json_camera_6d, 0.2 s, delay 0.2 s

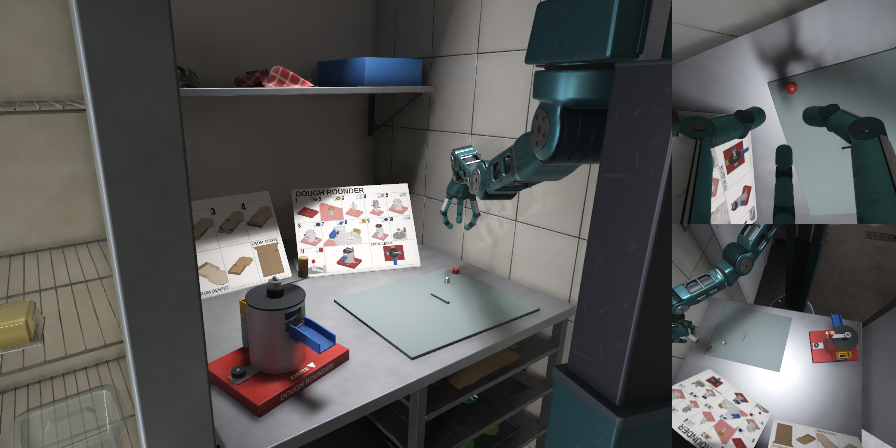R 391 -3 1441, 4 92 40, -26 40 -88, 43, tips 0 -29 152, 26 15 153, -26 15 152. Base. Camera 601, -1 -96 -29
{"arm": {"position": [0.391, -0.003, 1.441], "rotation": [0.965, 0.071, -0.252, -0.258, 0.397, -0.881], "gripper": 0.043, "thumb": [0.000, -0.029, 0.152], "index": [0.026, 0.015, 0.153], "middle": [-0.026, 0.015, 0.152]}, "base": [0.000, 0.000, 0.000]}

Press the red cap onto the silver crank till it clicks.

{"arm": {"position": [0.392, 0.035, 1.453], "rotation": [0.965, 0.071, -0.252, -0.259, 0.398, -0.880], "gripper": 0.043, "thumb": [0.000, -0.029, 0.152], "index": [0.026, 0.015, 0.152], "middle": [-0.026, 0.015, 0.153]}, "base": [0.000, 0.000, 0.000]}
